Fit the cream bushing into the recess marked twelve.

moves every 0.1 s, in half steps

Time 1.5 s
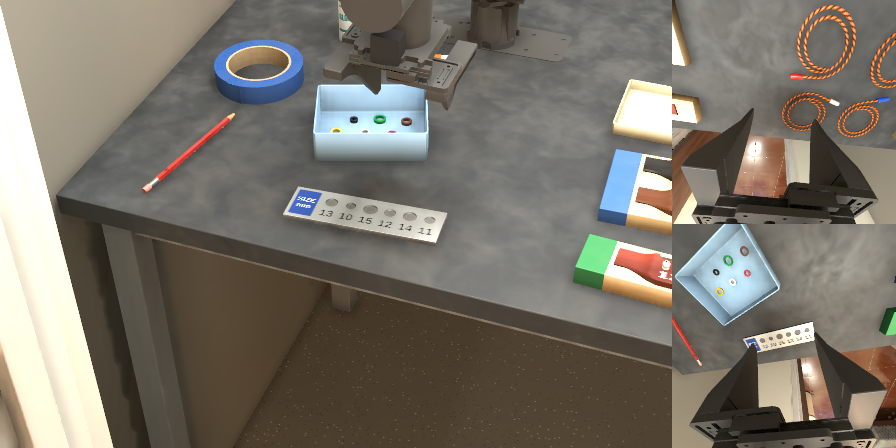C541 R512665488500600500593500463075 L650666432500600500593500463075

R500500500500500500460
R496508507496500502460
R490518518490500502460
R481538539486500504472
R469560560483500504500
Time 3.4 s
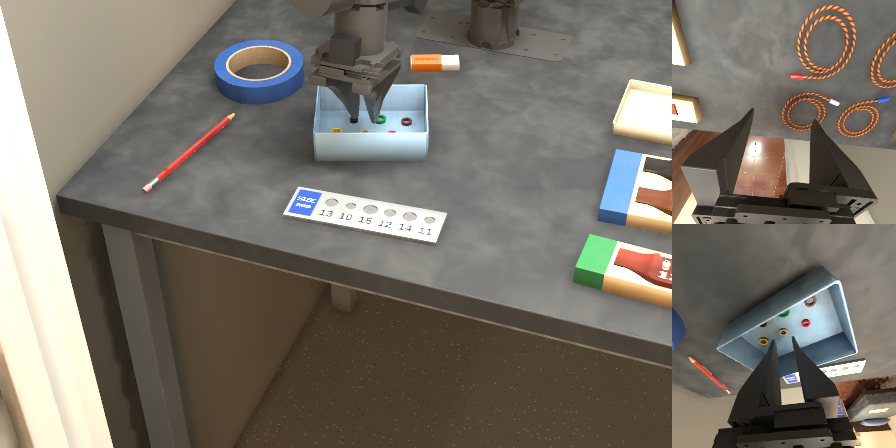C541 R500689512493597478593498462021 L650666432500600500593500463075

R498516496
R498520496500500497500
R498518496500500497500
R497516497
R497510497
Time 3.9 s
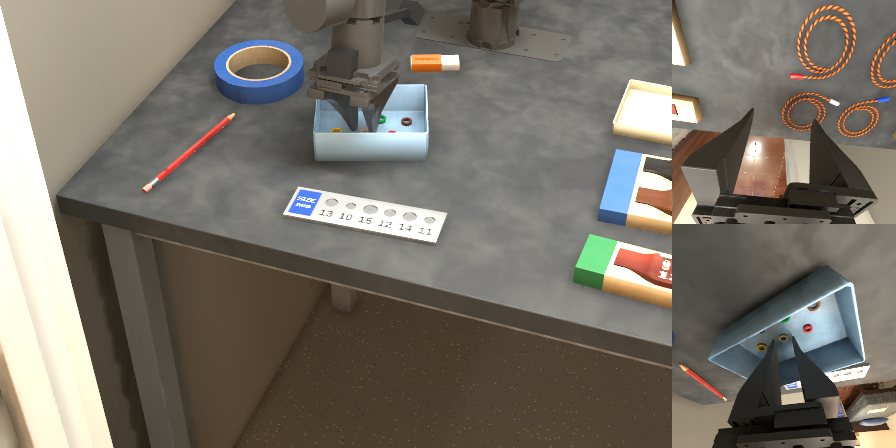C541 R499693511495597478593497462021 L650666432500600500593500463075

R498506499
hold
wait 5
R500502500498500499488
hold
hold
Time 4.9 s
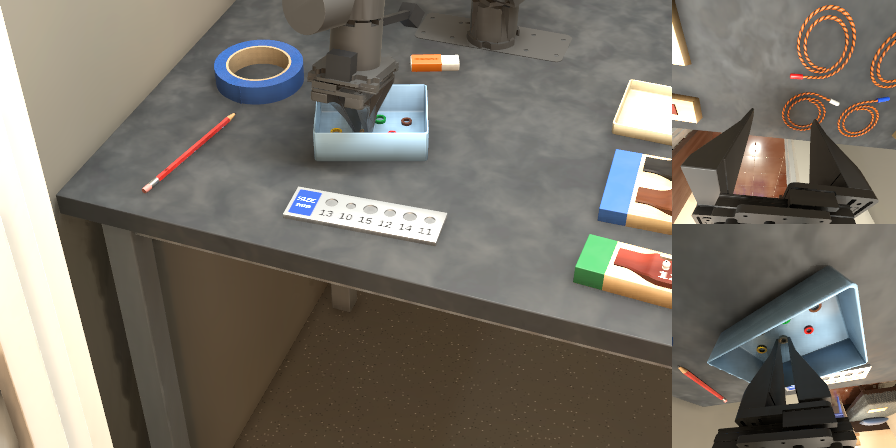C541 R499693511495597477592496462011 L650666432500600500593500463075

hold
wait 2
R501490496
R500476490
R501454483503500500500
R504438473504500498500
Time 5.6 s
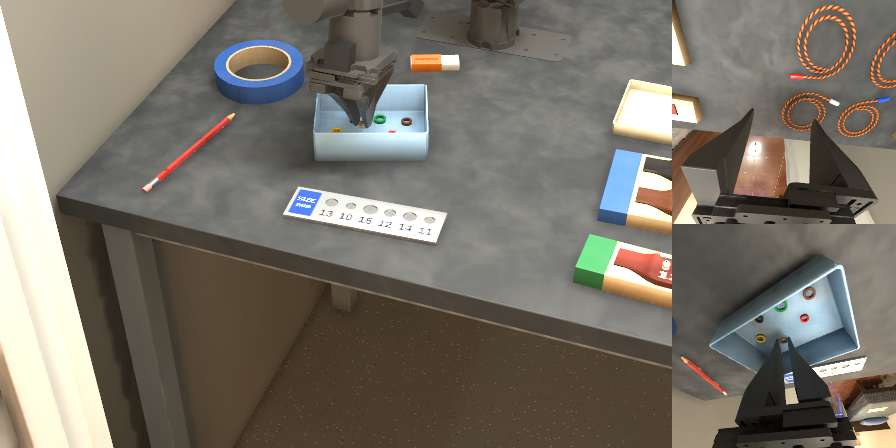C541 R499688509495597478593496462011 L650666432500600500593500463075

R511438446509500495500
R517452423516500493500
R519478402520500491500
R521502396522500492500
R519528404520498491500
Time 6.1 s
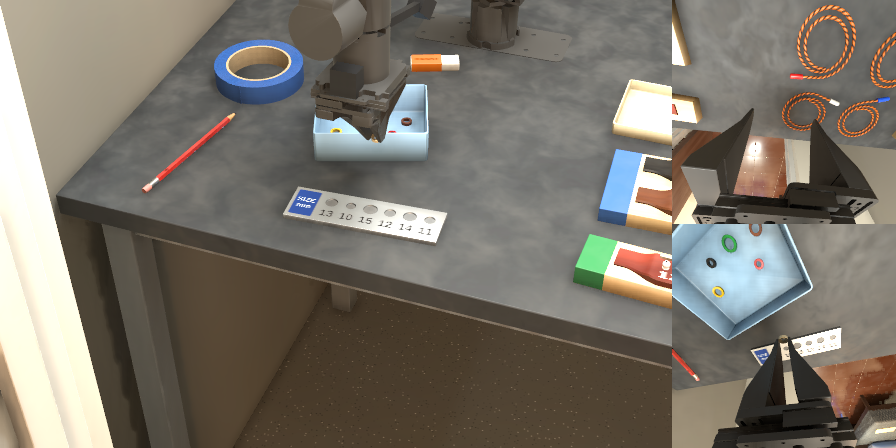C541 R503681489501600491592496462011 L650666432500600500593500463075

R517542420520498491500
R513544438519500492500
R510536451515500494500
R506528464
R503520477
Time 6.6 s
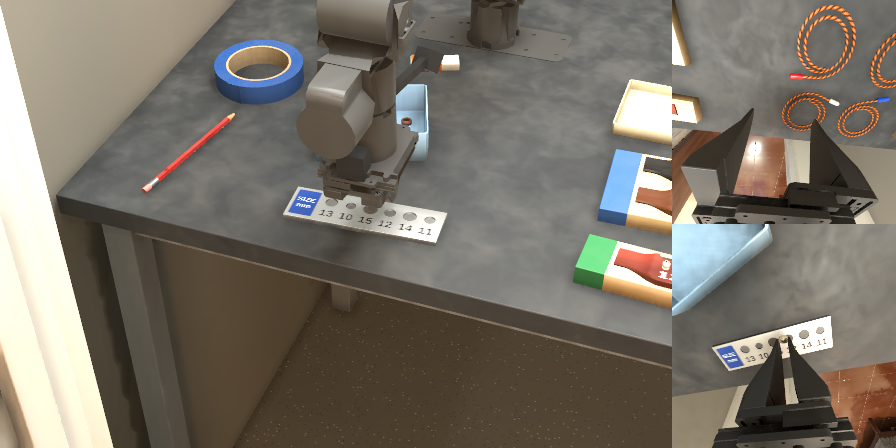C541 R505689476506600503593495463011 L650666432500600500593500463075

R500512487
hold
hold
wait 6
R503506500
R505510497502500501500
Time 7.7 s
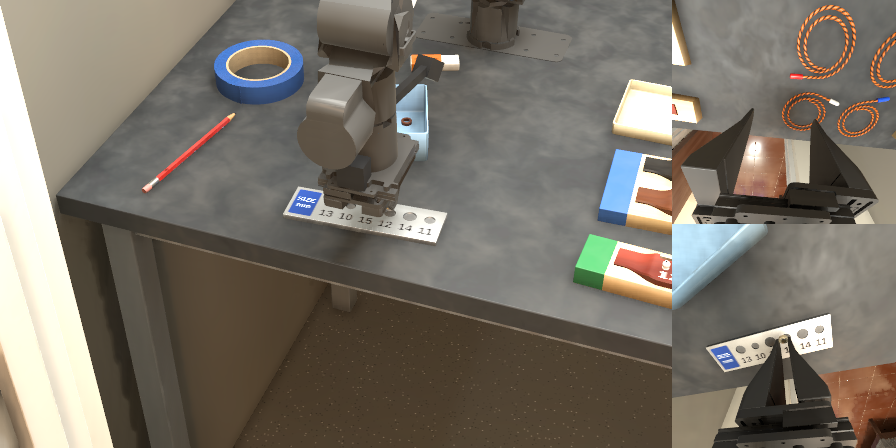C541 R505691475506600503593495463011 L650666432500600500593500463075

R503510497
R501508496
R499506494
R498506493
R496502492
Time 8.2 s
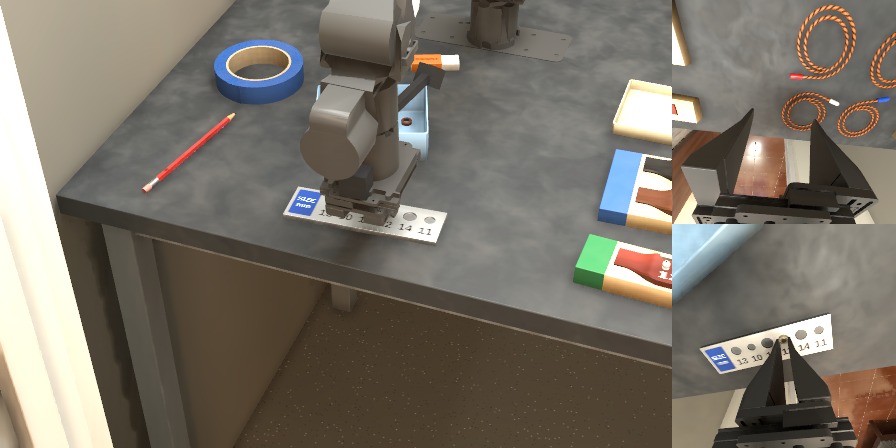C541 R505692474506600503593496463011 L650666432500600500593500463075

R495500491
R495500491
R498502490
R499504492491502505500
R497506495482502509500
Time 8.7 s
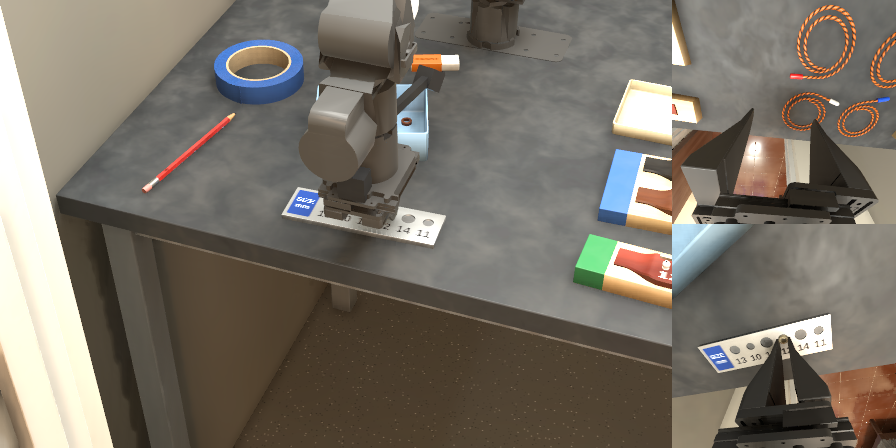C541 R505692473505600501592496462011 L650666432500600500593500463075

R498506496477502509500
R499508494477500509500
R498508496480500509500
R497508497484502507500
R498508496488500505500
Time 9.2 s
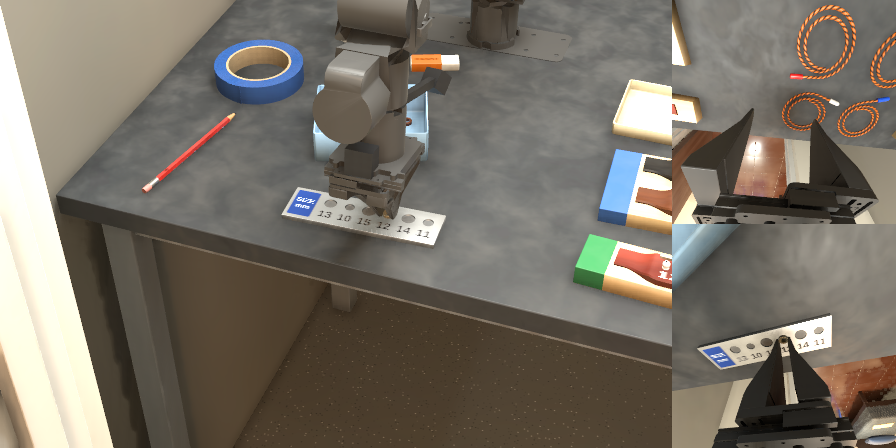C541 R505693473498599486593496462011 L650666432500600500593500463075

hold
hold
R498508496500500500508
hold
hold
R498506496499500502500
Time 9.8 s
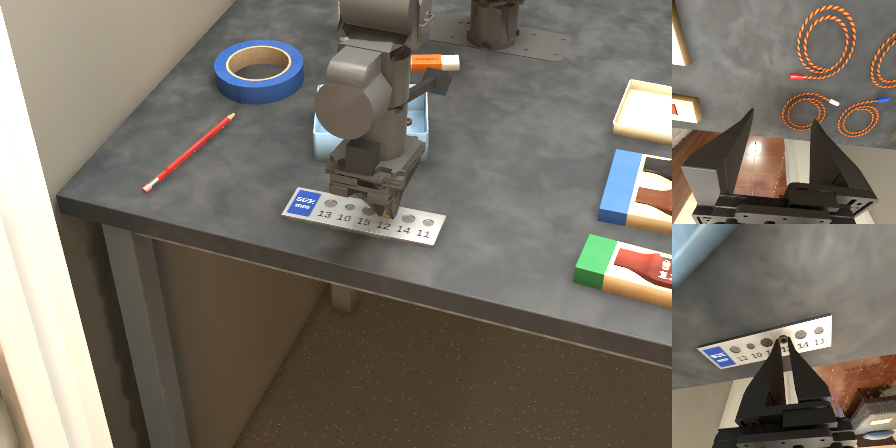C541 R505693473498599485593496463011 L650666432500600500593500463075

hold
hold
hold
R498498496
R500486497499500502521
R499462502
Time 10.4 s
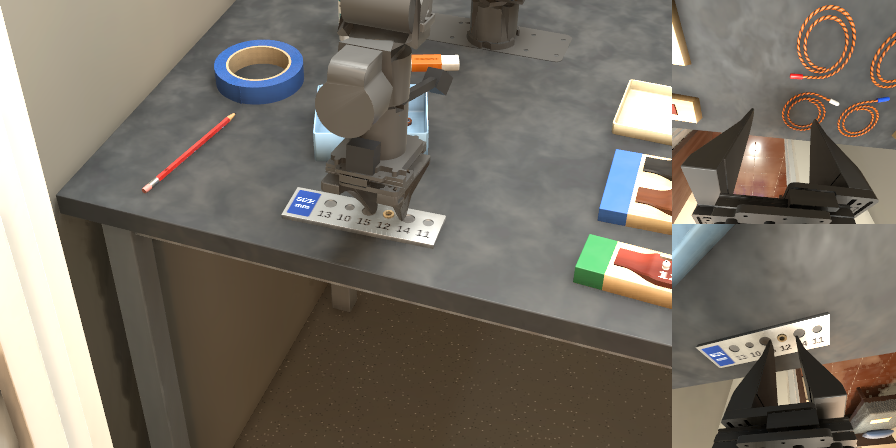C541 R505692473498599484593496463040 L650666432500600500593500463075

R502438510
R508418525
R511416540
R514432540
R510452529
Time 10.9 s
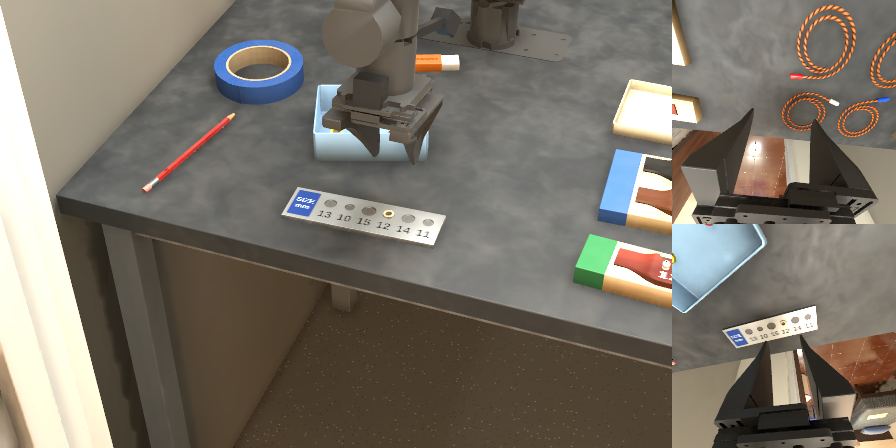C541 R507675478498599484593496462040 L650666432500600500593500463075

R506474518
hold
hold
hold
hold
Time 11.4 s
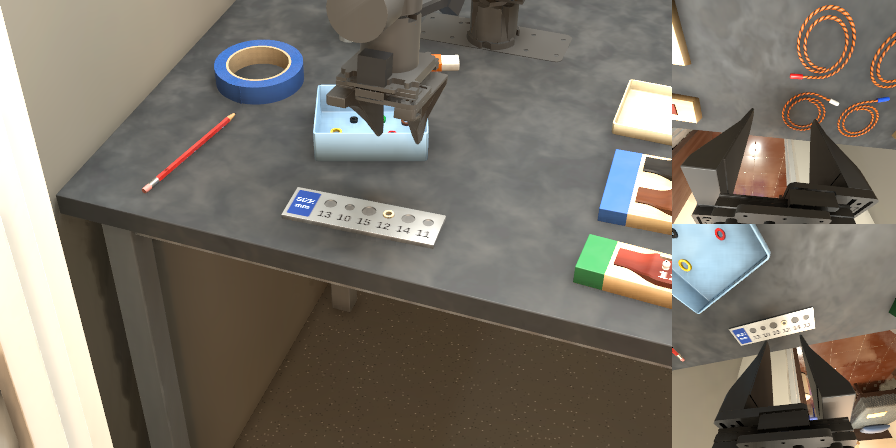C541 R508672480498599484593496462040 L650666432500600500593500463075

hold
hold
hold
hold
hold
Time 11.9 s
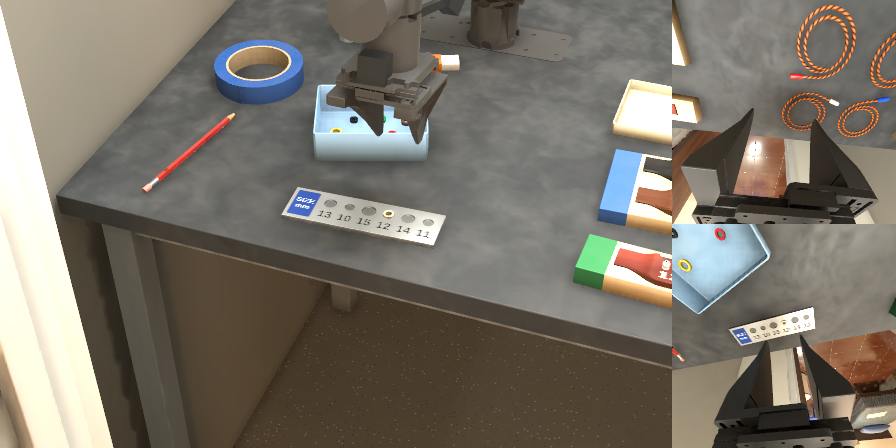C541 R508672480498599484593496462040 L650666432500600500593500463075

done
